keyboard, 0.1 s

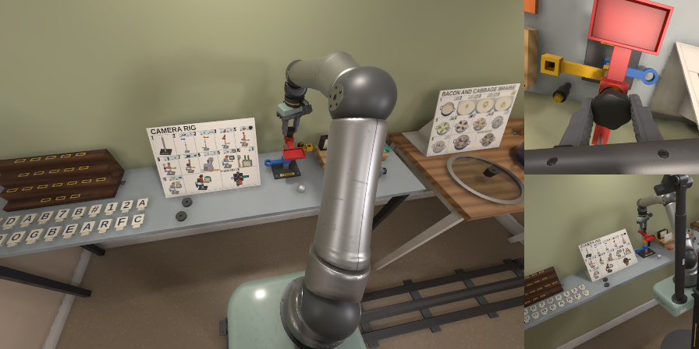R 113 488 644, 0 100 0, -88 0 -47, 38. Base. Camera 721, 0 76 64, 100 0 0

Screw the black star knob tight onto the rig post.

> x10
